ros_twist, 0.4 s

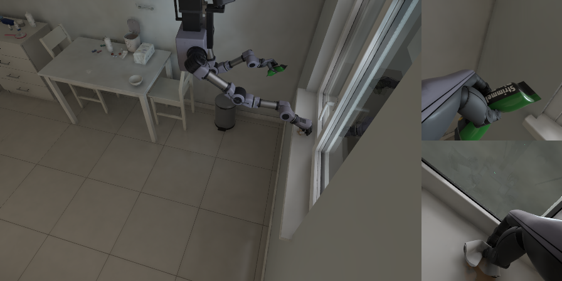R 792 -345 250, 38 -5 -92, 92 -11 38, 0, tips 16 31 124, 20 43 123, 5 40 121, -11 47 122, -28 48 109. L 598 182 337, 78 -28 -56, -42 -89 -15, 14, tips 16 -29 125, 21 -57 126, 5 -58 125, -11 -53 122, -29 -53 109. Base. Camera 299 -1541 1565, -8 62 -78, 99 12 -1

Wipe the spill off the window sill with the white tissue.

right_twist: {linear: {x: -0.010, y: -0.051, z: 0.000}, angular: {x: -0.02, y: -0.04, z: 0.00}}
right_gripper: {position: 0.000}
right_thumb: {thumb_x: 0.000, thumb_y: 0.000, thumb_z: 0.000}
right_index: {index_x: 0.000, index_y: 0.000, index_z: 0.000}
right_middle: {middle_x: 0.000, middle_y: 0.000, middle_z: 0.000}
right_ring: {ring_x: 0.000, ring_y: 0.000, ring_z: 0.000}
right_little: {little_x: 0.000, little_y: 0.000, little_z: 0.000}
left_twist: {linear: {x: 0.000, y: 0.000, z: 0.000}, angular: {x: 0.00, y: 0.00, z: 0.00}}
left_gripper: {position: 0.000}
left_thumb: {thumb_x: 0.000, thumb_y: 0.000, thumb_z: 0.000}
left_index: {index_x: 0.000, index_y: 0.000, index_z: 0.000}
left_middle: {middle_x: 0.000, middle_y: 0.000, middle_z: 0.000}
left_ring: {ring_x: 0.000, ring_y: 0.000, ring_z: 0.000}
left_little: {little_x: 0.000, little_y: 0.000, little_z: 0.000}
cmd_vel: {linear: {x: 0.000, y: 0.000}, angular: {z: 0.000}}
